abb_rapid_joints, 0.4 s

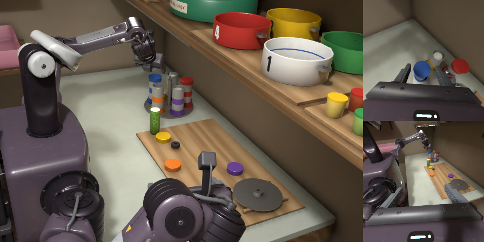R joints 87 118 -40 116 -77 87 -123, 254 -321 327, 21 91 -36, 98 -22 0, 110. L joints 136 69 -123 84 -78 -24 -35, 572 582 162, 47 53 -71, 75 -66 0, 65. Torso joints 527. Base. Camera -41 -868 827, 40 77 -50, 90 -43 5
T_ROB_R: MoveAbsJ [87.5,118.5,-40.2,115.5,-77.4,87.3,-122.8], vmax, fine, tool0;
T_ROB_R: g_MoveTo 110.0;
T_ROB_L: MoveAbsJ [136.5,68.9,-123.0,84.1,-78.3,-24.3,-34.8], vmax, fine, tool0;
T_ROB_L: g_MoveTo 65.1;
Set_torso [526.8];
Set_base [0.0,0.0,0.0];

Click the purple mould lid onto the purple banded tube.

T_ROB_R: MoveAbsJ [87.6,118.6,-40.7,115.7,-77.4,87.2,-122.9], vmax, fine, tool0;
T_ROB_L: MoveAbsJ [141.2,76.3,-120.3,102.4,-83.2,-24.0,-34.1], vmax, fine, tool0;
T_ROB_L: g_MoveTo 69.1;
Set_torso [528.3];
Set_base [-0.1,0.0,0.0];
